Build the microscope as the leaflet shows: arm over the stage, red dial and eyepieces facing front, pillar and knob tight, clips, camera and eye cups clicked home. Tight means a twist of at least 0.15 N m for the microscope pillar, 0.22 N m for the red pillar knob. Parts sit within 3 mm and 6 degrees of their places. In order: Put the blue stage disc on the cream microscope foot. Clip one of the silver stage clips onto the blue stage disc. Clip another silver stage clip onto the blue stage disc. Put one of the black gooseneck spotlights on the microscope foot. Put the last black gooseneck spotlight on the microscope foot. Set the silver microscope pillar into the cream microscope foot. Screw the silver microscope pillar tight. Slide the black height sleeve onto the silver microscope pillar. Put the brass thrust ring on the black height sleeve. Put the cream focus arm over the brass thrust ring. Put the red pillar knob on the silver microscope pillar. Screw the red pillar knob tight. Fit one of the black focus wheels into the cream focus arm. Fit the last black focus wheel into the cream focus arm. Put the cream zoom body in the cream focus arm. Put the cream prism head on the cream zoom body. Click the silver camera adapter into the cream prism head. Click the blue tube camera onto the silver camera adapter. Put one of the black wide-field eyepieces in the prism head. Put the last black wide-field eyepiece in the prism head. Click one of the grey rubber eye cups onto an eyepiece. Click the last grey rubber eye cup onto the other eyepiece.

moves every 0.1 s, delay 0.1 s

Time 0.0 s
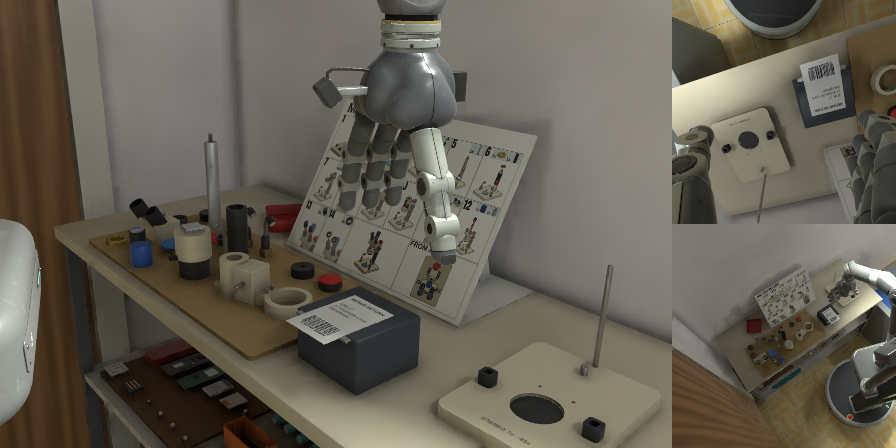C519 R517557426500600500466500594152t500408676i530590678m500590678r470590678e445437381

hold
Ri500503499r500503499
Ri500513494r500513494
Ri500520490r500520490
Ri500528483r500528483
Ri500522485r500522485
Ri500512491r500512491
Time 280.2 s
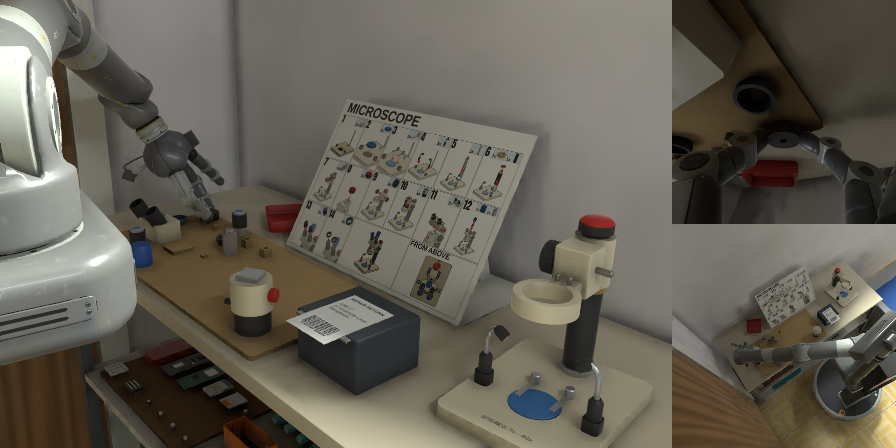C519 R433608583550587505491499600033t500470676i530623659m500527678r470623659e398510489

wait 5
R501501499
hold
hold
R500489500501500501500
R502478499502500502500
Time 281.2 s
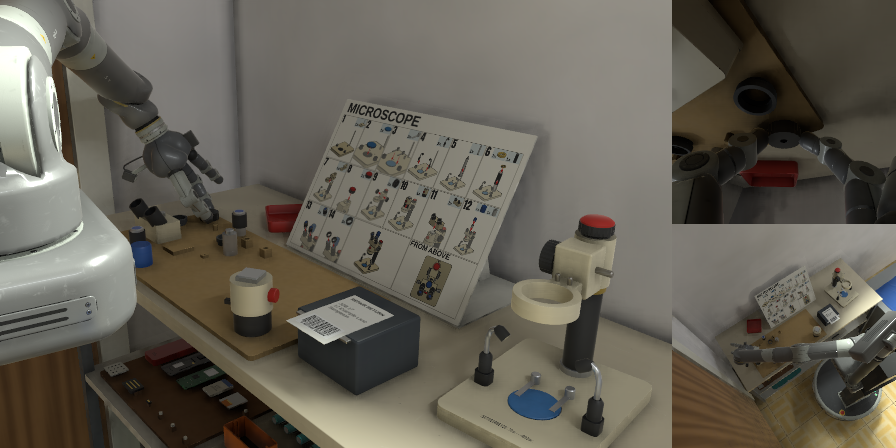C519 R433608583550587505491499600033t500471675i530626656m500527678r470625656e398510488

R505469496506501505500e497459488
R507468492510501509500e494447481
R511468487512501510500e497443477
R521475476510501508500e506444475
R530481466507501507500e516448475
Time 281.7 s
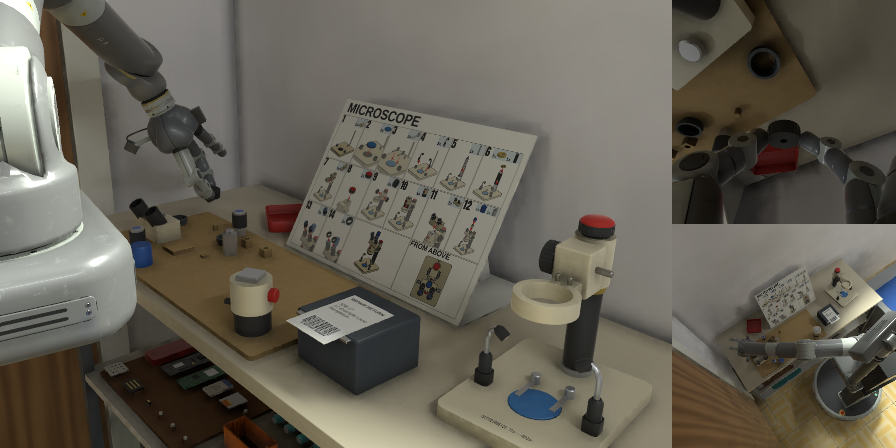C519 R436593580540590517492484599033t500471676i530626656m500527678r470625656e396487481

R535486460506501507500e522452474
R538487457506500506500
R538487456505500506500
R539488456505501506500
R540488456505501506500
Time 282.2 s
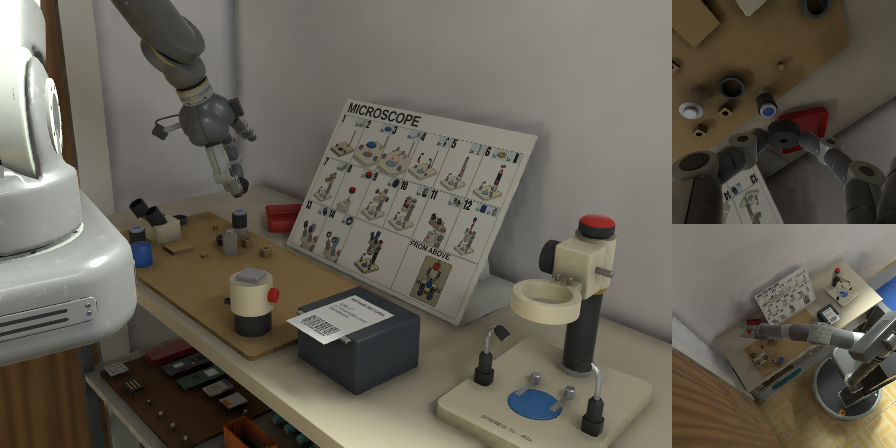C519 R455585559529591529495471595033t500471676i530626656m500527678r470625656e409460466

R539488456505501506500
R536488459505501505500e537476469
R533489463504500505500e532481470
R530490467504500505500e531485471
R529491469503500505500e530487472
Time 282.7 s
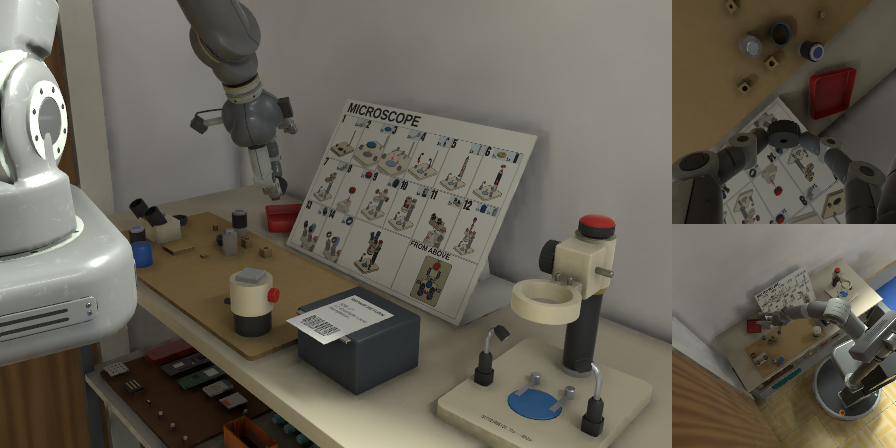C519 R474578536520590539500460592033t500471676i530626656m500527678r470625656e430445448

R527492470503500504500e528490473
R525493472503501504500e526492473
R524493473503501504500e522493474
R524492474503500504500e518494476
R523493475504500504500e517496477
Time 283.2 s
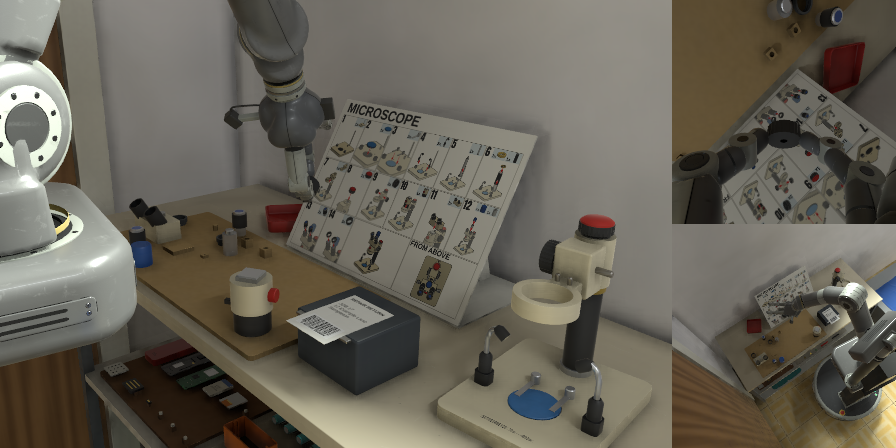C519 R489574520514588545504454589033t500471675i530626656m500527678r470625656e444439433

R524493474504500504500
R526492471503500504500
R527491469504500505500
R531490465505500505500
R536489459505500506500
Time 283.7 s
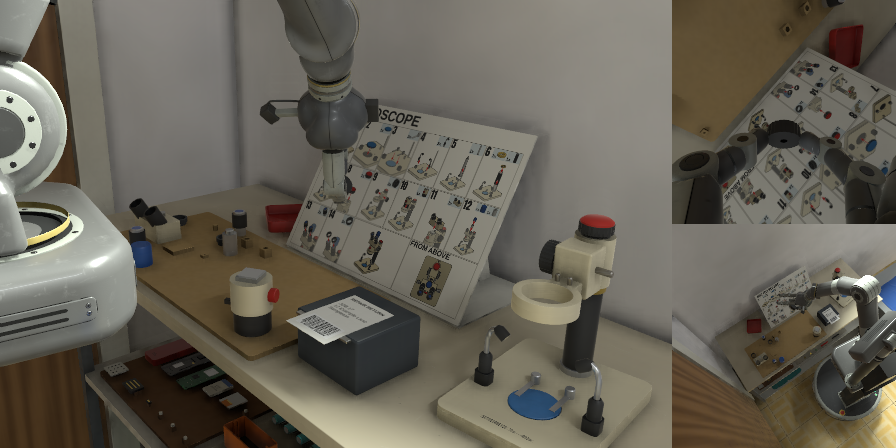C519 R503569504508586551508448585033t500471676i530626656m500527678r470625656e452437420

R539488457505500507500
R540489456505500506500
R539489456505500506500
R539488456506500507500
R540489456506500507500
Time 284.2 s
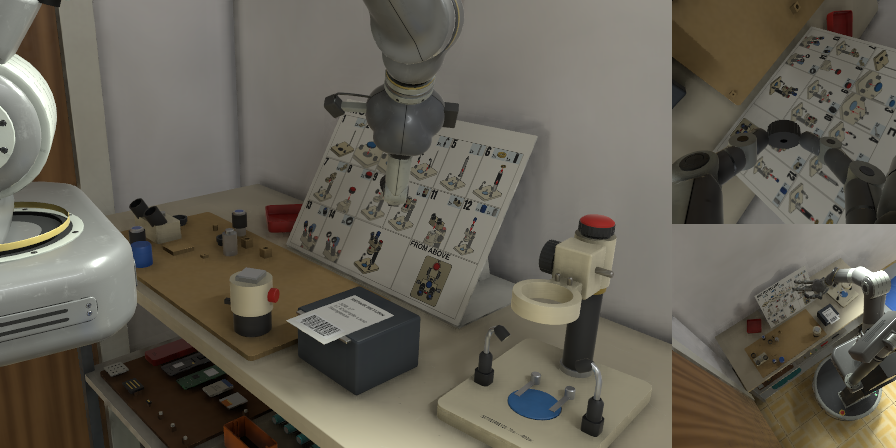C519 R523562481499580560514441580033t500471676i530626656m500527678r470625656e460438409

R540490456505500506500
R539489456505500507500
R538488456505500507500
R539489456505500507500
R539489457505500506500e531521484
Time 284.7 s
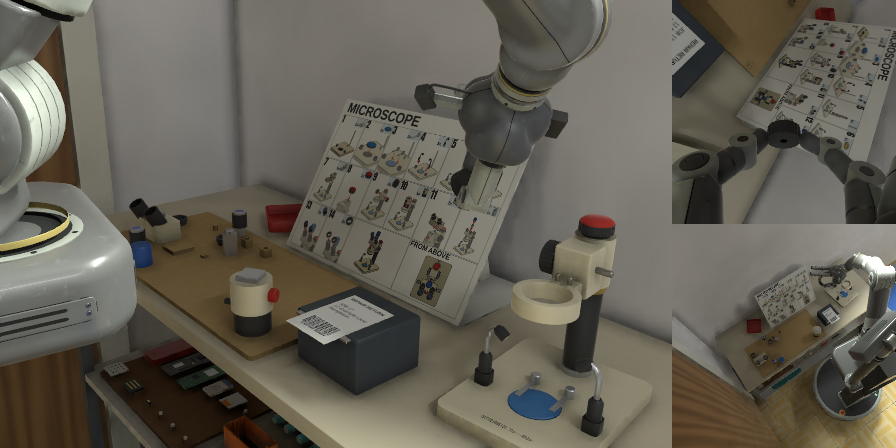C519 R545556457490573568521435573033t500471675i530626656m500527678r470625656e474445399

R539489457506500506500
R539489458506500507500
R539489457505500507500
R539489458505500506500
R536490461505500506500
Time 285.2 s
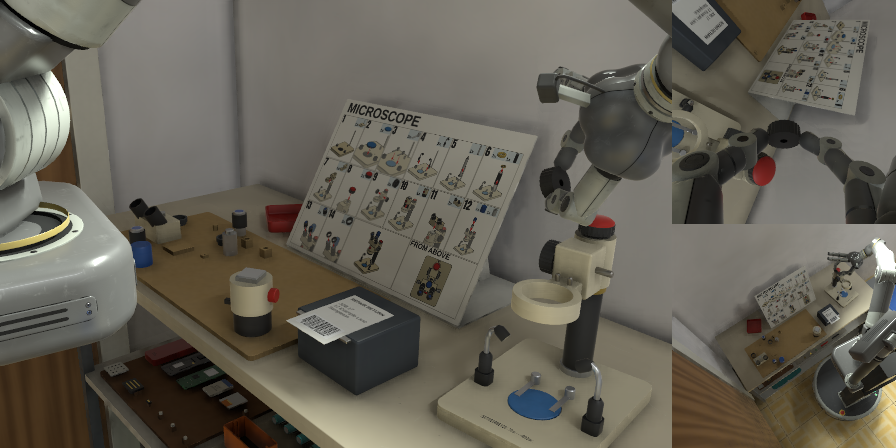C519 R566549432481564575529431566033t500471675i530626656m500527678r470625656e491459388

R533491464505500506500
R529497469505500506500
R523507476505500506500
R519514481506500506500
R517517484506500506500
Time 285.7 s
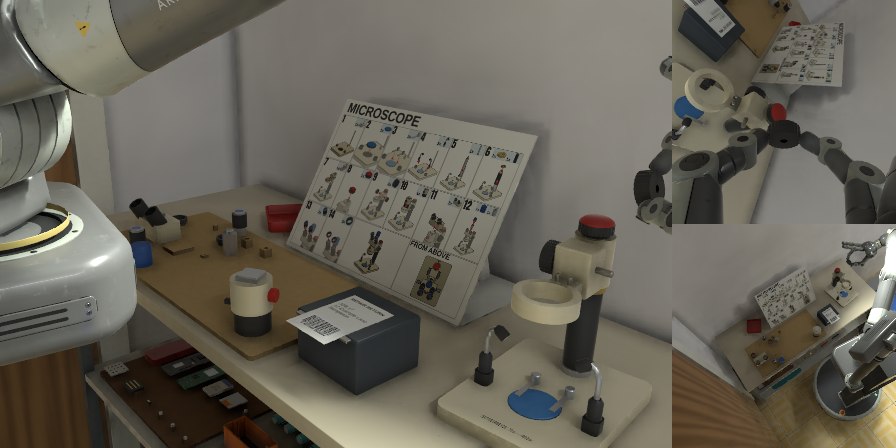C519 R582546413474555580537429560033t500471675i530626656m500527678r470625656e506483375

R511527489506500507500
R504538497506500507500
R500543503506500507500
R494541509506499507500
R488536514505499507500
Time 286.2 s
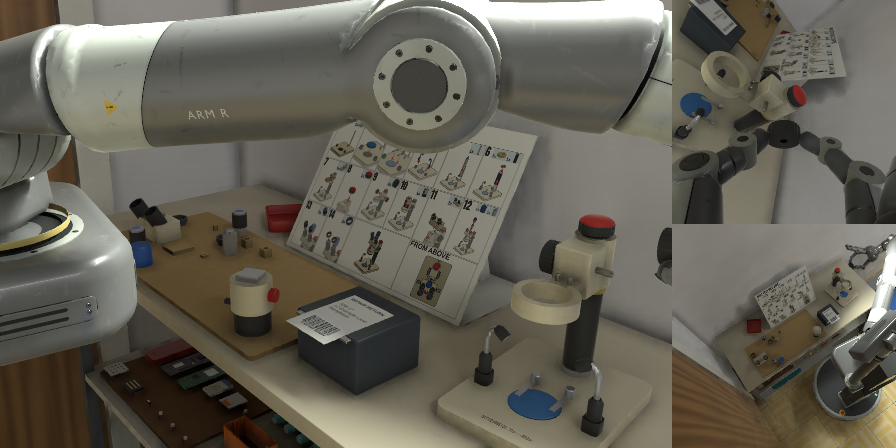C519 R587562408468542585546429553033t500471675i530626656m500527678r470625656e515514370

R485522517503500504500
R485508515e499471504
R490501508500500500500
hold
hold
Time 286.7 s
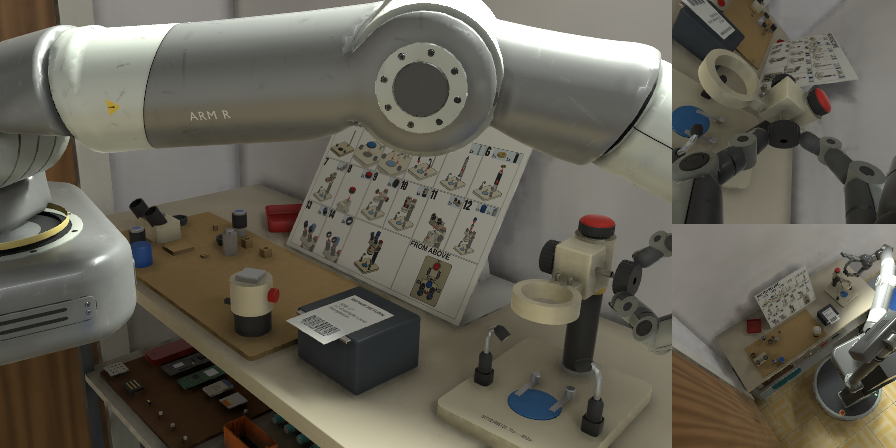C519 R580572415465535587551429549033t500471675i530626656m500527678r470625656e515512372

hold
hold
hold
R499499500
R497498500500501500500
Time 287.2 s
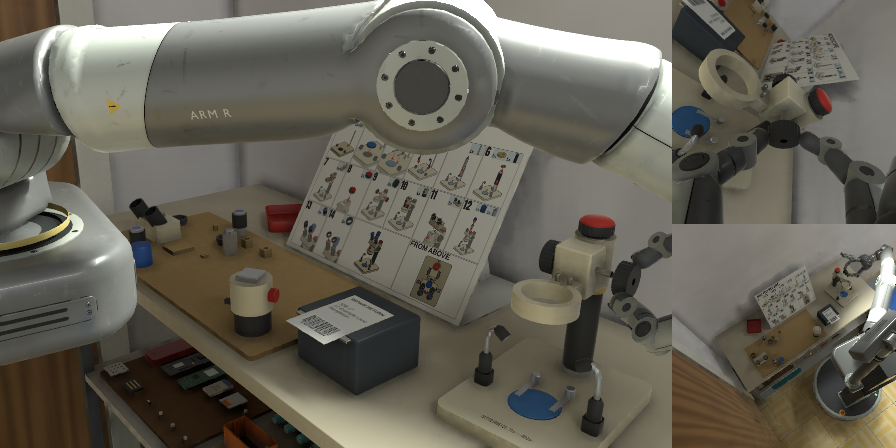C519 R580572415464535587551429549033t500471675i530626656m500527678r470625656e515512372

R496498501
R496499503
R496500504
R496500504
R496499504
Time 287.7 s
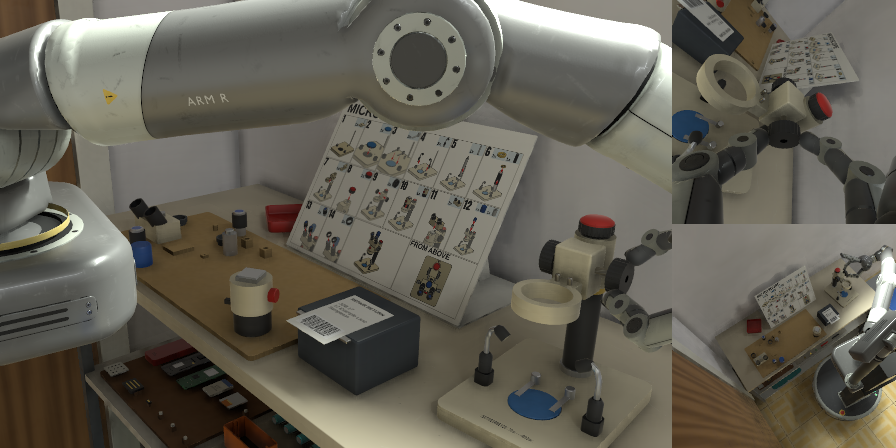C519 R579572416465535587551429549033t500471675i530626656m500527678r470625656e514507372

R496500504
R496500504
R496499504
R496500504
R497500504
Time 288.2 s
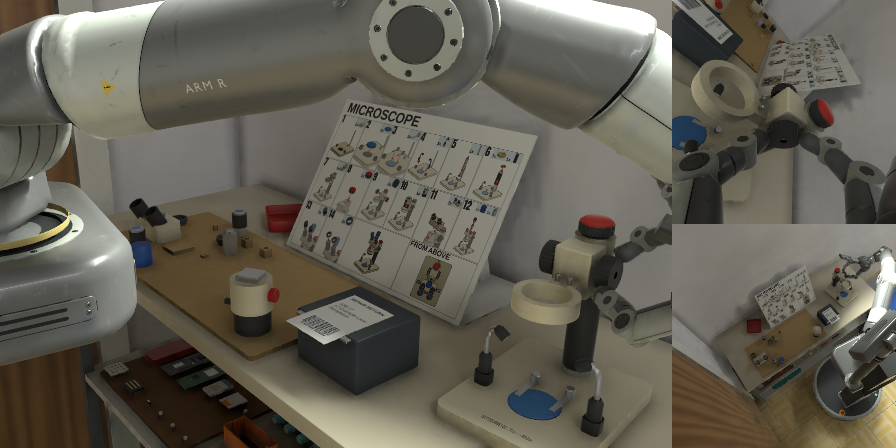C519 R576572419465535587551429549033t500471676i530626656m500527678r470625656e513503372

R497500503
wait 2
Rt500504499i500502498m500494499r500502498
Rt500501500i500501499m500498500r500501499
Rt500499500i500499500m500501500r500499500
Rt500498500m500502500
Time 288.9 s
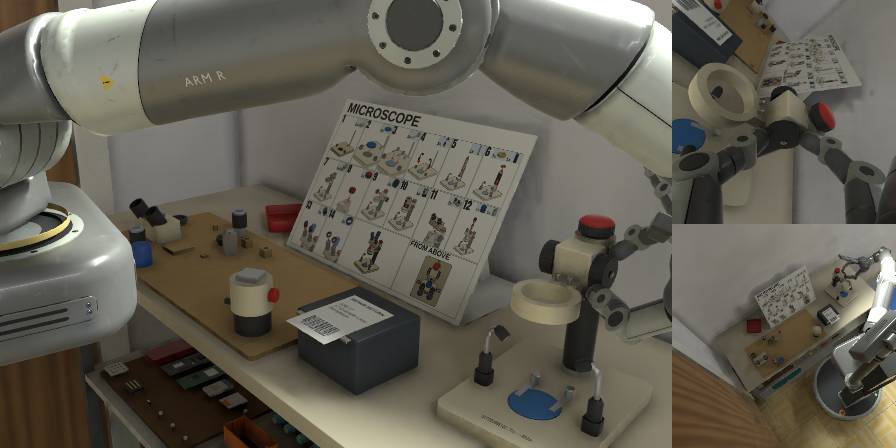C519 R575572419465535587551429549034t500470676i530626656m500528678r470626656e513502373

Rt500496500m500503500
Rt500493500i500503497m500507500r500503497
Rt500493500m500507500
hold
R500499499501501500500
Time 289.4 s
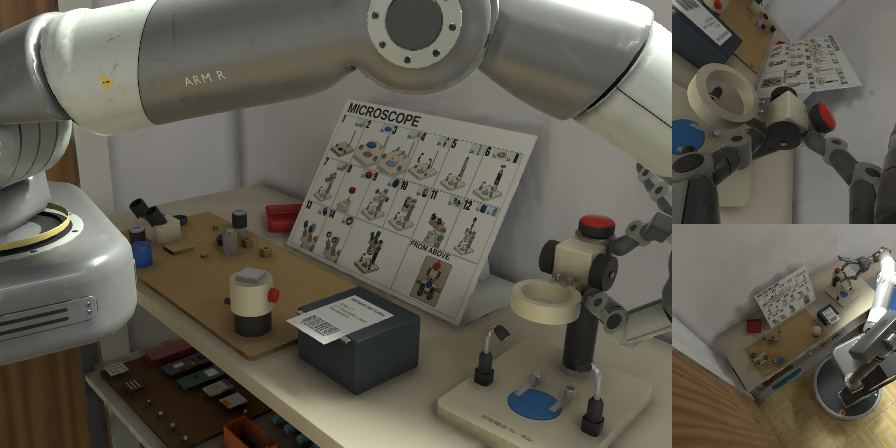C519 R575572420465535587551429549048t500463676i530621661m500535678r470620661e513502373

Rr500503497
R502500497500500500500i500505496
R511500490
R519496482498500499500r500503497
R518480481494500497500i500501499r500503497
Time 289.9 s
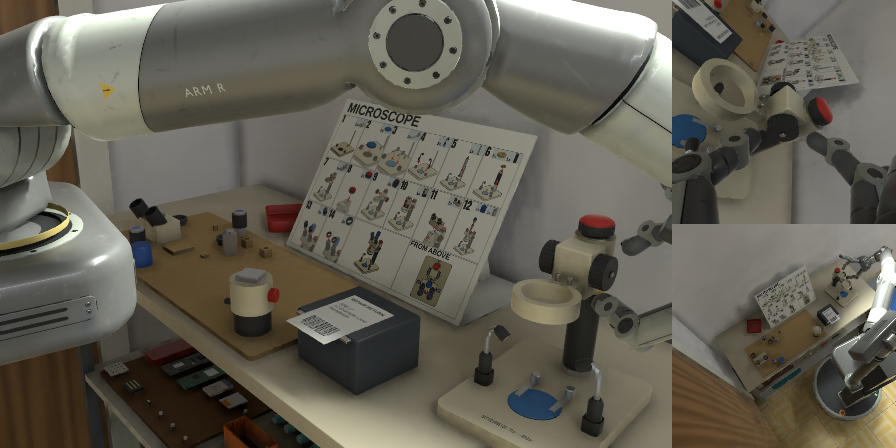C519 R578572416466535587551429548051t500462676i530624657m500536678r470619662e513505372

R512464488489499494500r500503497
R502462498486499492500r500503497
R494467504485499491500r500503497
R488473507484498491500e479438525
R480486512482498491500r500505496
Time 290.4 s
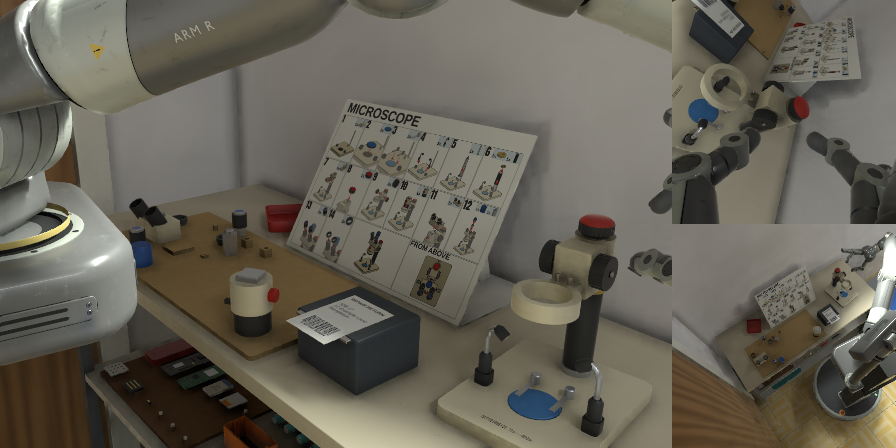C519 R581555413471558576542436565051t500461676i530625657m500536678r470616664e509490375

R474500517481498491500r500506495
R469507519480497491500r500505496
R465512520479497490500r500505496
R461516523477497489500r500505496
R458518525475497489500r500505496
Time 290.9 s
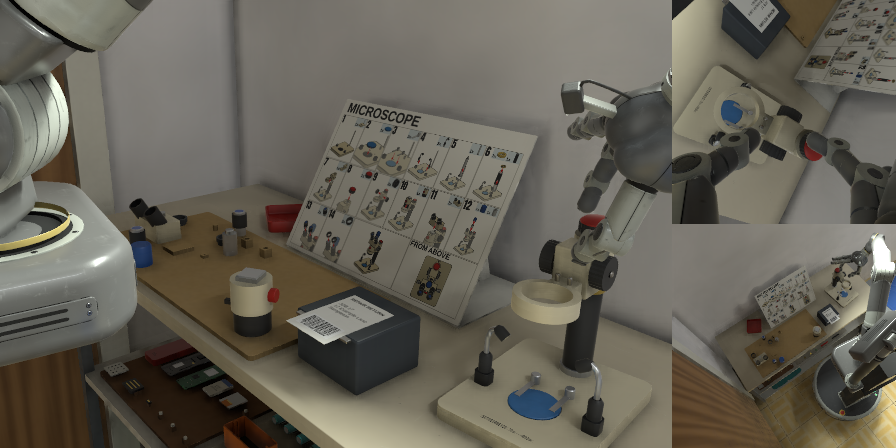C519 R565559422481586548529458586051t500461676i530625657m500536678r470621661e492459394

R457519526475496489500
R460518525477496490500
R466516521479496491500r500502498
R474513516483497493500
R481510513488498495500
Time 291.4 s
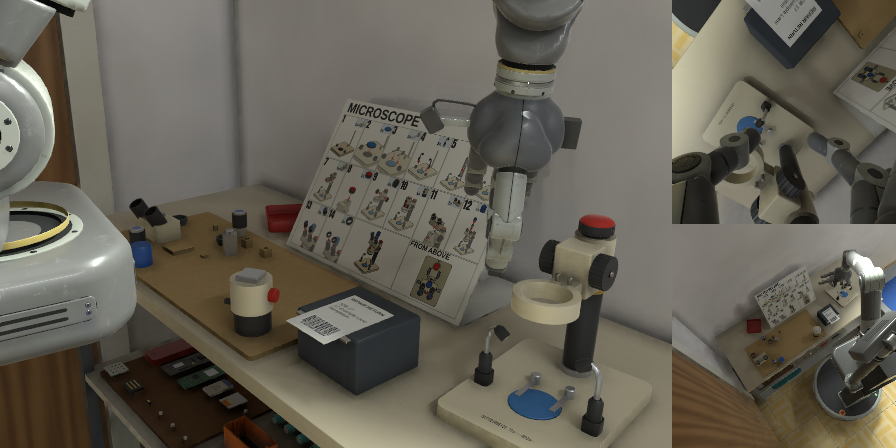C519 R544568434497600508518492598051t500461676i530625657m500536678r470623659e468443413

R490505507493499498500
hold
hold
hold
hold
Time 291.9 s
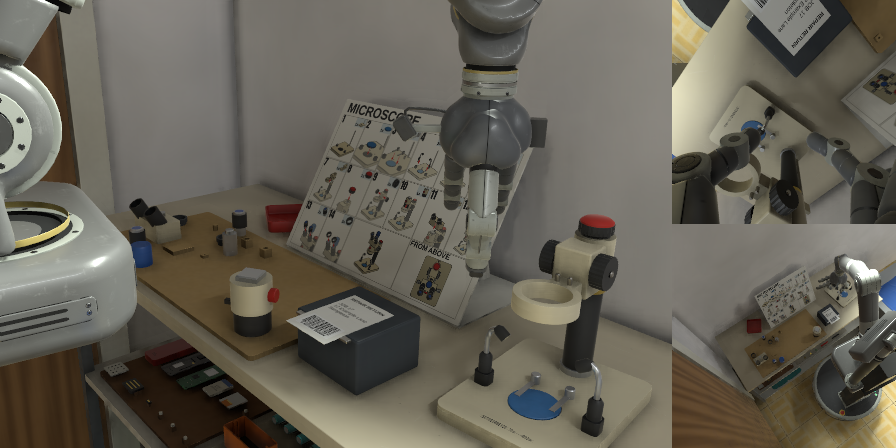C519 R541570436500600500517500599051t500461676i530625657m500536678r470623659e464441417

B494500510
B484500528
R497499501 B475499545
R497499501500499499500 B470499555
R499500501 B470498555
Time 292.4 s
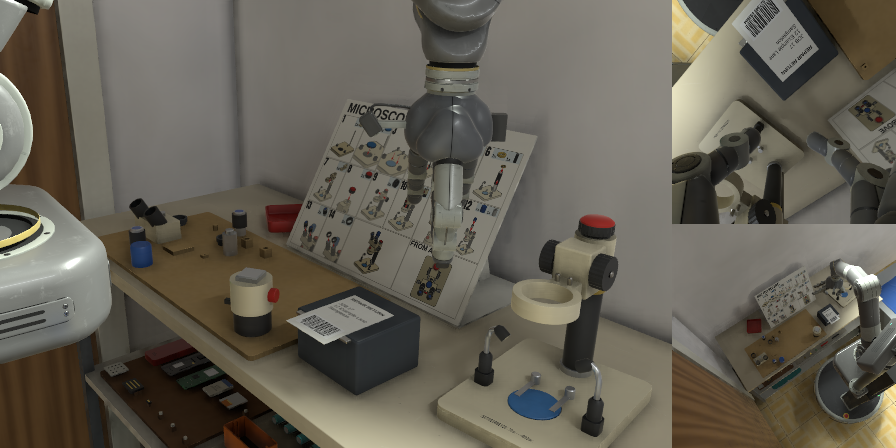C519 R528570445500600500507500600051t500461676i530625657m500536678r470623659e457442418

B474499547
B482499531
B492500514
R503501499
hold
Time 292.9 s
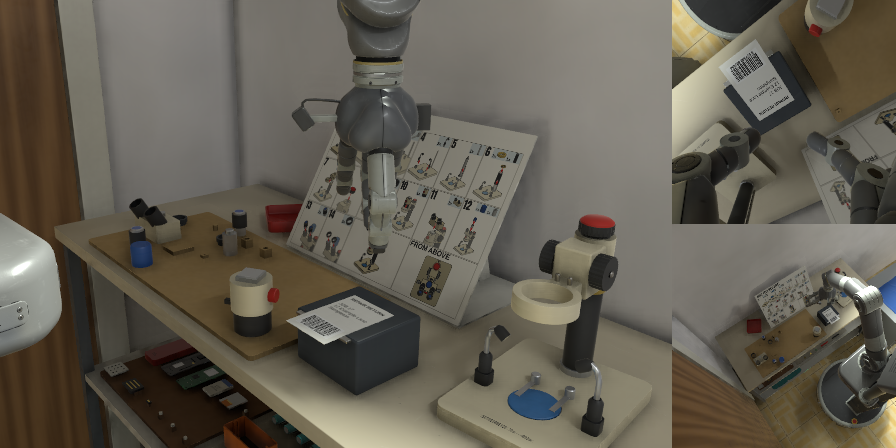C519 R512570454501600500494500600051t500461676i530625657m500536678r470623659e442441418

hold
hold
hold
hold
R493493502t500491500m500509500
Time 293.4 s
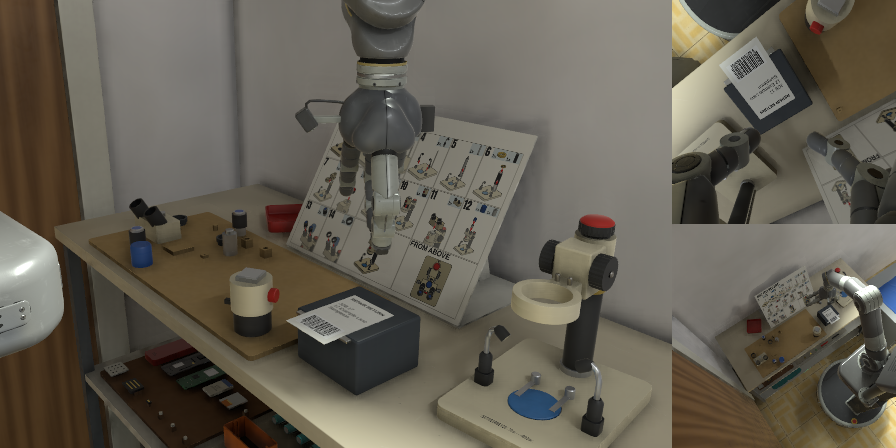C519 R513570453500600500494500600051t500461676i530625657m500536678r470623659e442441418

R484488504t500489500m500511500
R471496507501499500500m500510500
R460509511
R455516513501498500500
R453516513
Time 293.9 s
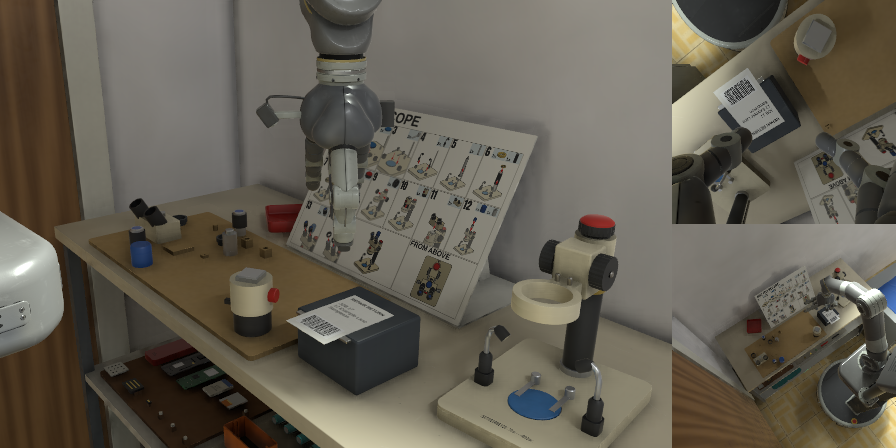C519 R498570457501600501493499600072t500451676i530625657m500547678r470623659e435438416

R453516512501498501500
R456516512
R462517510501499501500
R469517508
R480517505
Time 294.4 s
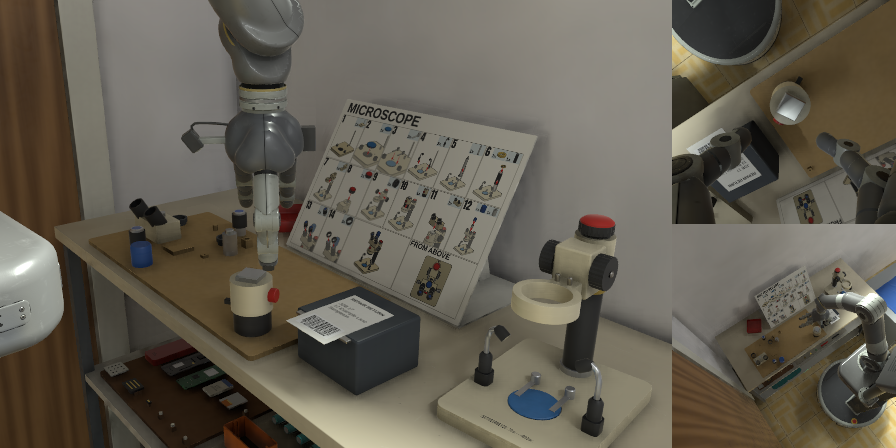C519 R475580464500600503490497600073t500451676i530625657m500547678r470623659e428436416

R489516503500499500500
R496510501
hold
hold
hold
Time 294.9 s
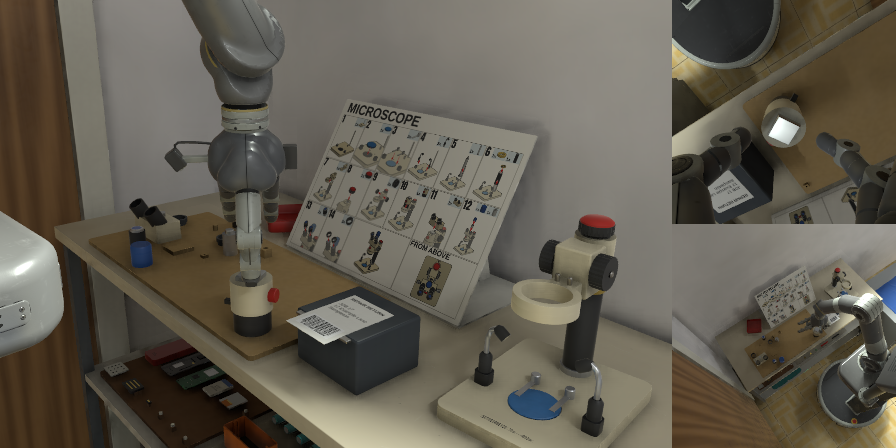C519 R470585465500600503490497599073t500451676i530625657m500547678r470623659e429438420

R499513501501505500500
R499526501501509500500
R500527500500507500500
R500520500
R499510499
